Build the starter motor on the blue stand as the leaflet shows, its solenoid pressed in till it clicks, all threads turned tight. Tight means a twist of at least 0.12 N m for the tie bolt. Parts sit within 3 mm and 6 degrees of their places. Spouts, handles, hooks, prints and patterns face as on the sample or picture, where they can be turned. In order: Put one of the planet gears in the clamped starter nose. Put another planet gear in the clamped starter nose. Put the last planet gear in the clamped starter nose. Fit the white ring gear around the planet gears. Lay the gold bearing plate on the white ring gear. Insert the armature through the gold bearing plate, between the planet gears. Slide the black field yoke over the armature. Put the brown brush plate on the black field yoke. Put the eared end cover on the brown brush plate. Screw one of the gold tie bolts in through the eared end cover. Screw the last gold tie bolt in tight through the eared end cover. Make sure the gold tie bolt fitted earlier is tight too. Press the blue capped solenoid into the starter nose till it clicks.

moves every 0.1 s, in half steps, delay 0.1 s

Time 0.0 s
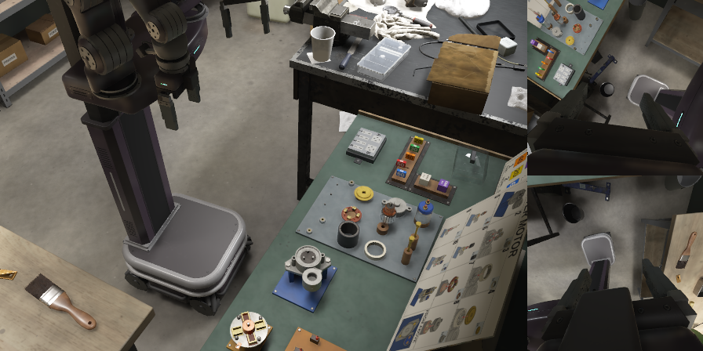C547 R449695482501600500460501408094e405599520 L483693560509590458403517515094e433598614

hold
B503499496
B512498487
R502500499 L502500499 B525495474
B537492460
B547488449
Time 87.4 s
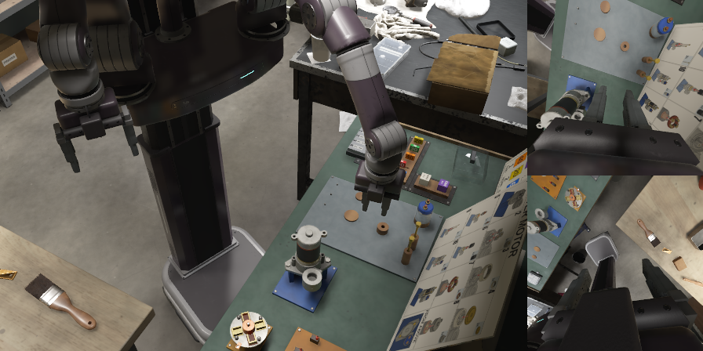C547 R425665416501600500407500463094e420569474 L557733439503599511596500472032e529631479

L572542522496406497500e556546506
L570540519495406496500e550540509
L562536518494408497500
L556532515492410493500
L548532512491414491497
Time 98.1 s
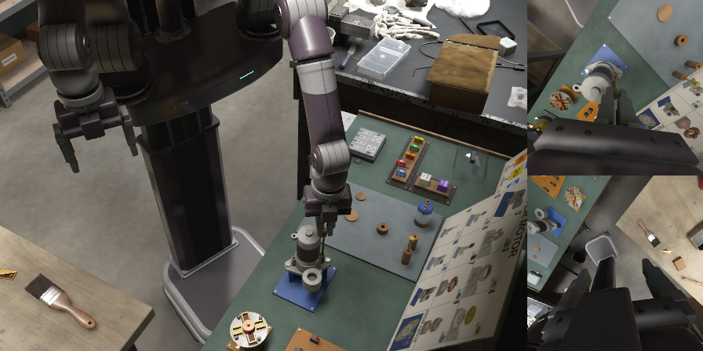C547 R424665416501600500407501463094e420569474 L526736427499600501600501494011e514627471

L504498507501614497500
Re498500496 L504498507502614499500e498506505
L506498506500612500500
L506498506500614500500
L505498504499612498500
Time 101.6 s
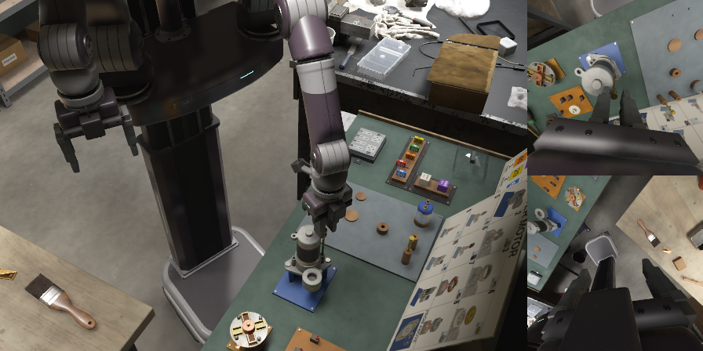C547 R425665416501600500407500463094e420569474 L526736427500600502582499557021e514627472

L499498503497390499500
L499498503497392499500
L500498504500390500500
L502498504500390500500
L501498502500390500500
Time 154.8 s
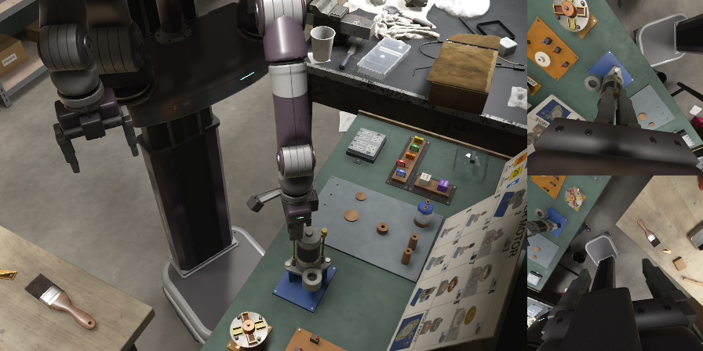C547 R425665416501600500407500463094e420569474 L509737425500600500495500600011e504625469

L498500505502610499500
L498500505500610500500
L499500507500610500500
L499500507502610499500
L499500507502608499500
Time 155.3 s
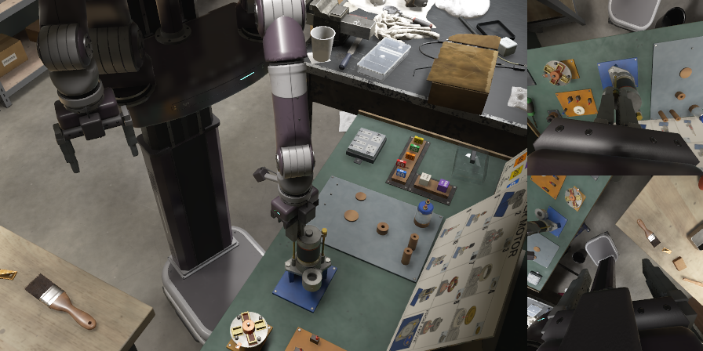C547 R425665416501600500407500464094e420569474 L509737425500600500581500558011e504624469

L499500507502608499500
L500500509502610499500
L500498509502610499500
L500498509502610499500
L502500508502610499500
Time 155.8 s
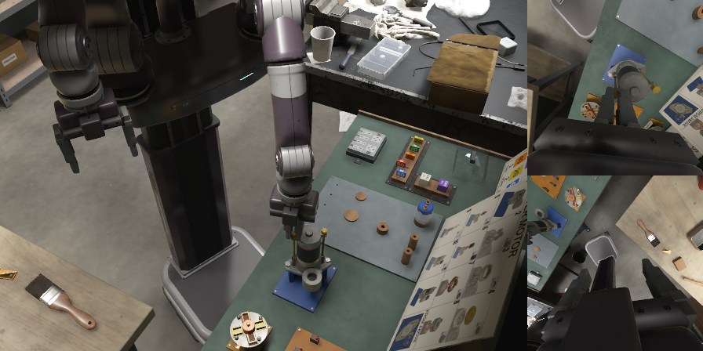C547 R424665416501600500407501463094e420569474 L509737425500600500594500465011e504624469

L502500508500610500500
L502500508500608500500
L502500508502610499500
L504498507501610497500
L504500507501610497500
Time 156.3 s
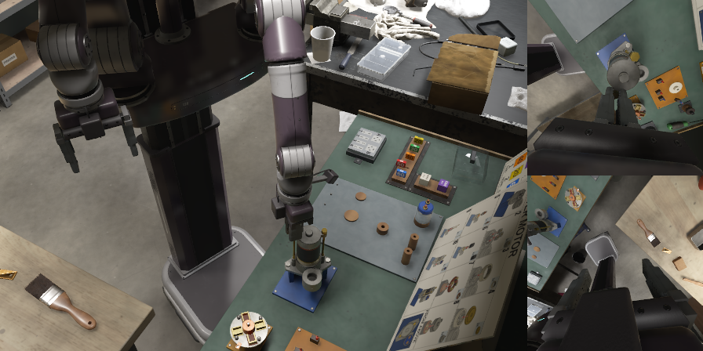C547 R424665416501600500407500463094e420569474 L509737425499600500521500402011e504625469

L504500507499610498500
L503500505500610500500
L503500505502610499500
L503500505501610497500
L503498505499602498500
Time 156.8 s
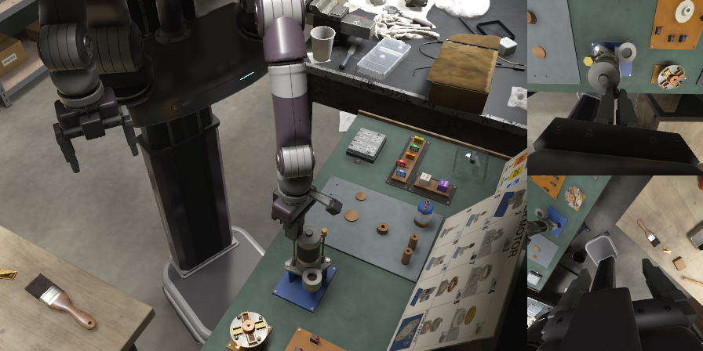C547 R425665416501600500407500463094e420569474 L509737426499600501430500429011e504625469

L502498504500574500500
L502498504500540500510
hold
L502498504500504500500
hold
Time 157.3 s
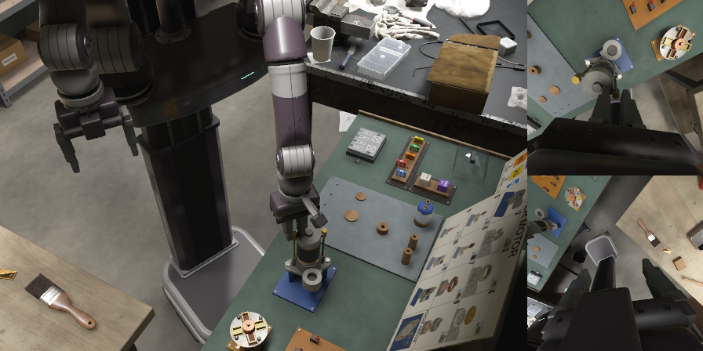C547 R425665416501600500407500463094e420569474 L509737426500600501405500468021e504625469

L501500502500492500500
L499500503500456500500
L499498503500416500500
L500496504500396500500
L502498504500390500500
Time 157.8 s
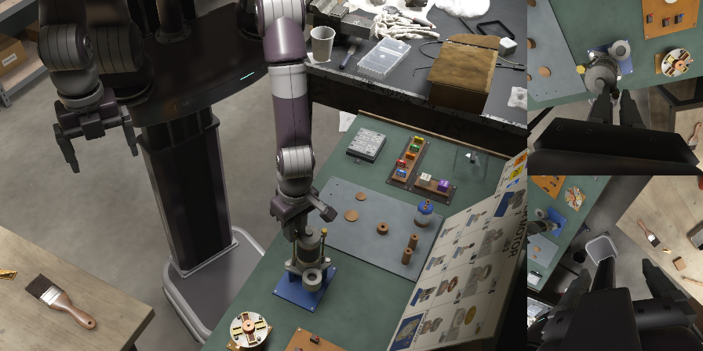C547 R425665416501600500407500463094e420569474 L509737426499600501426500433021e504625469

L501498502500390500500
L501498502500390500500
L499498503500390500500
L500498504500390500500
L499498503500390500500
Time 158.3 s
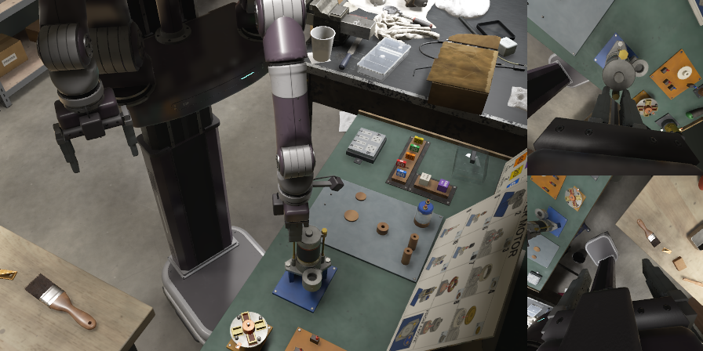C547 R425665416501600500407500463094e420569474 L509737426500600501516501401021e504625469

L501498502500392500500
L501500502500392500500
L502498504500390500500
L500498504500390500500
L500498504500392500500
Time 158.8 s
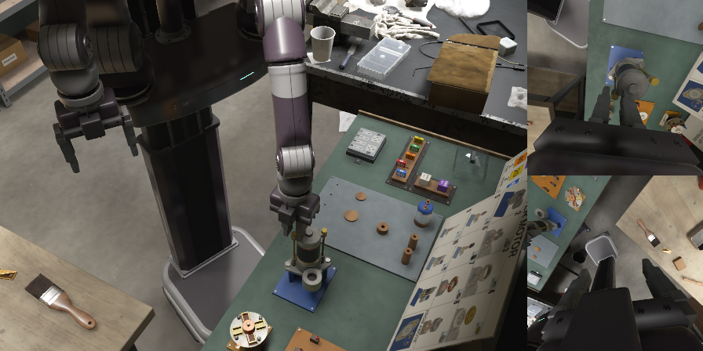C547 R425665416501600500407500463094e420569474 L509737426500600501591500459021e504625469

L499498503498390501500
L501498502498390501500
L501498502500390500500
L501498502500390500500
L499498503500390500500
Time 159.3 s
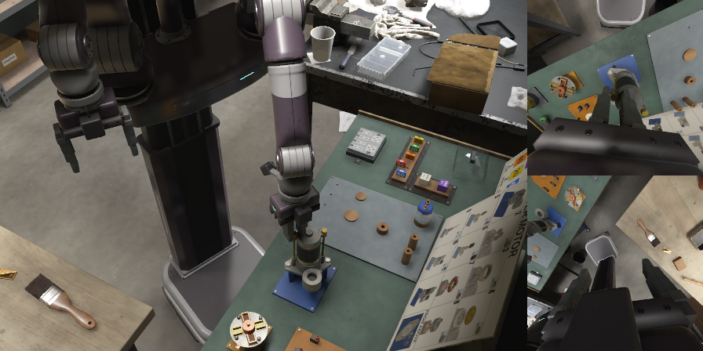C547 R425665416501600500407500463094e420569474 L509737426500600501584499555021e504625469

L500498504500392500500
L500498504498392501500
L500498504498390501500
L502498504500390500500
L501500502500390500500
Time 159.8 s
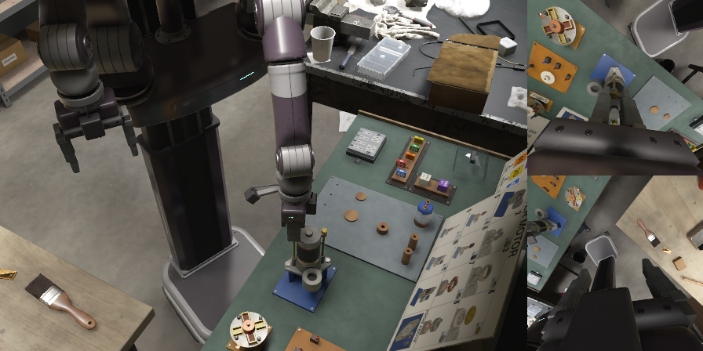C547 R425665416501600500407500463094e420569474 L509737426500600501501499600021e504625469

L499500503500390500500
L499498503498396501500
L499498503498426501500
L502498504500462500500
L502498504500486500500
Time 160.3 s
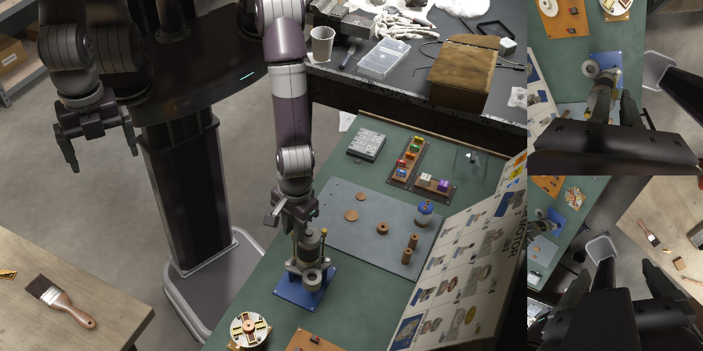C547 R425665416501600500407500463094e420569474 L509737426500600501427499568021e504625469

hold
L499498503
L499498503500500500479
hold
hold
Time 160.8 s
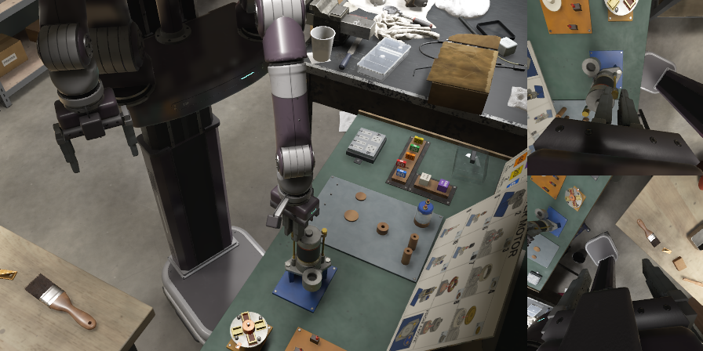C547 R425665416501600500407500463094e420569474 L509737426500600501425499566011e504625469

hold
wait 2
L500498504500544500500
L500498504500590500500
L500498504500610500500
L498498505500610500500
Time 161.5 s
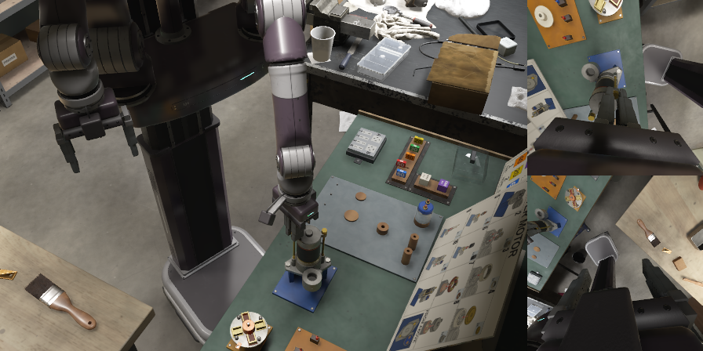C547 R425665416501600500407500463094e420569474 L509737426500600501447499585010e504625469

L498498505500612500500
L500498504500482500500
hold
hold
hold
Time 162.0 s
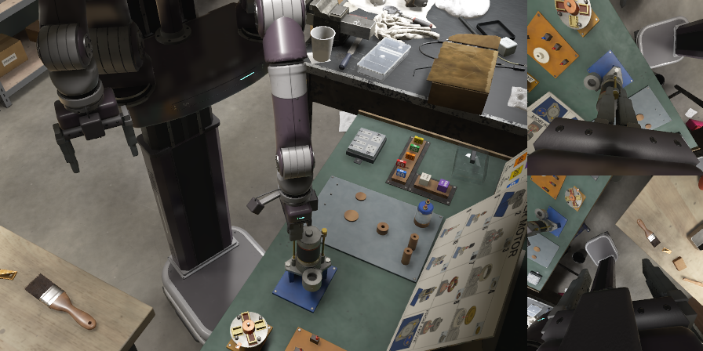C547 R424665416501600500407500463094e420569474 L509737426500600501477499597010e504625469

hold
L500498504500518500500
L500498504500540500500
L500498504500550500500
L500498504500552500500
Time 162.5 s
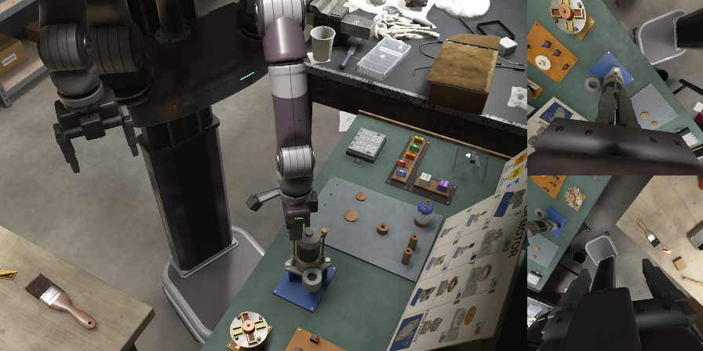C547 R425665416501600500407500463094e420569474 L509737425500600500494500600010e504625469

L500498504500554500500
L500498504500554500500
L500498504500542500500
L500498504500526500500
L500498504500514500500
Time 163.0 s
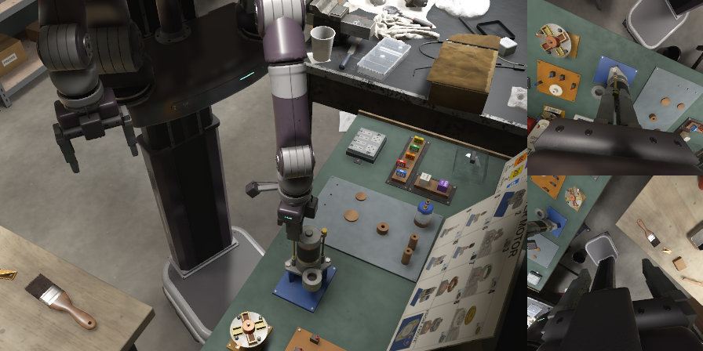C547 R424665416501600500407500463094e420569474 L509737425500600500534500594012e504625469

hold
hold
L500498504500500500510
hold
hold
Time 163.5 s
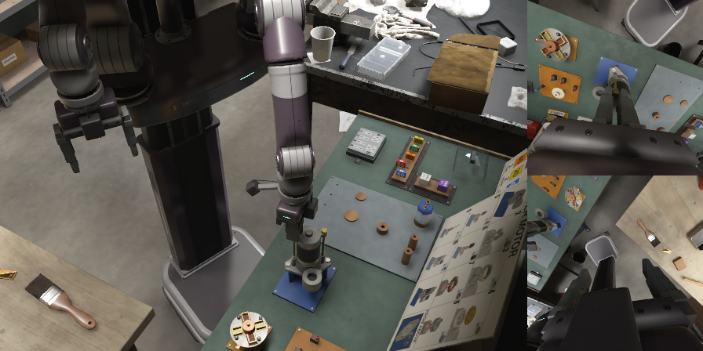C547 R425665416501600500407500463094e420569474 L509737426500600501537500593022e504625469

hold
L501498502500494500500
L501498502500462500500
L501498502500432500500
L500498504500438500500
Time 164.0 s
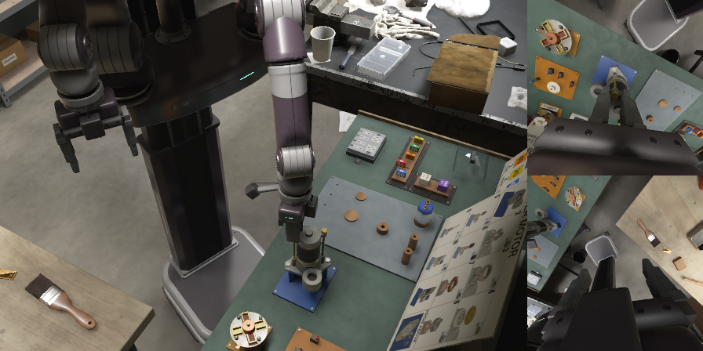C547 R425665416501600500407500463094e420569474 L509737426500600501520499598022e504625469

L500498504499464503497
L500498504500486512500
L502496504499496523496
L501496502499500528500
L501496502499500528500
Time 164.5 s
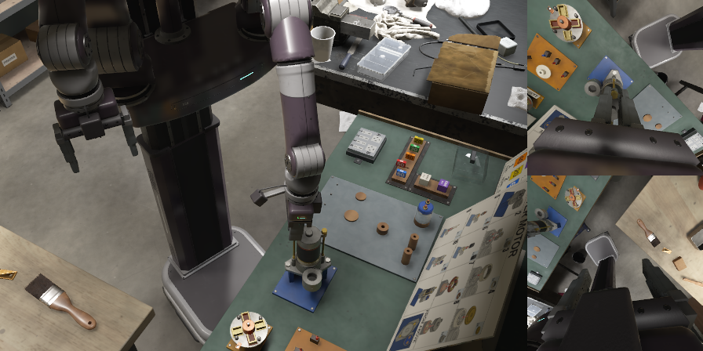C547 R424665416501600500407501463094e420569474 L509737426489599500496499600016e507625469

L499500503498502517500
L499506503
L499510503
L499512503
L499518503
